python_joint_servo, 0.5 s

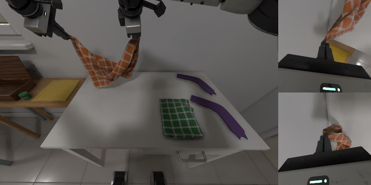R joints 116 7 -94 75 -104 81 -25, 578 21 485, 67 -1 -74, -74 -8 -67, 2. L joints 116 58 -94 91 81 -72 -61, 581 323 485, 67 -1 -74, -74 10 -67, 3. Torso joints 376. Base. Head 0 45. Camera 121 0 594, 71 0 -71, 0 -100 0
right.servo_j([2.028, 0.116, -1.642, 1.310, -1.817, 1.412, -0.428])
right.gripper.move(0.002)
left.servo_j([2.024, 1.018, -1.637, 1.595, 1.418, -1.262, -1.062])
left.gripper.move(0.003)
torso.move(0.376)
base.move(0.000, 0.000, 0.000)
head.move(0.001, 0.783)

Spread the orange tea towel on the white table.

right.servo_j([1.999, 0.284, -1.656, 1.466, -1.836, 1.389, -0.385])
right.gripper.move(0.000)
left.servo_j([1.973, 1.102, -1.625, 1.534, 1.443, -1.230, -1.165])
left.gripper.move(0.004)
base.move(0.000, 0.000, -0.001)
head.move(0.002, 0.781)
